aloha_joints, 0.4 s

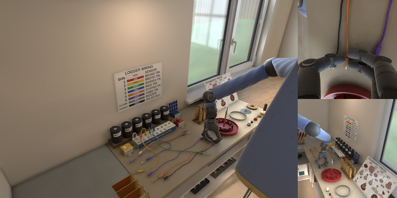R joints 70 44 -106 102 -71 -18 137, 608 -293 8, -10 -10 -99, 98 19 -12, 3, tips 0 -16 159, 15 8 160, -15 12 160. Torso joints 907. Base. Camera -91 650 937, 76 -45 -46, -52 -85 -3
[1.223, 0.764, -1.852, 1.772, -1.245, -0.322, 2.386, 0.02, 0.000, -0.016, 0.159, 0.015, 0.008, 0.160, -0.015, 0.012, 0.160, 0.907, 0.000, 0.000, 0.000]

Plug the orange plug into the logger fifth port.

[1.311, 0.765, -1.881, 1.859, -1.251, -0.297, 2.509, 0.00, 0.000, -0.011, 0.157, 0.015, 0.005, 0.158, -0.015, 0.008, 0.158, 0.909, 0.000, 0.000, 0.000]
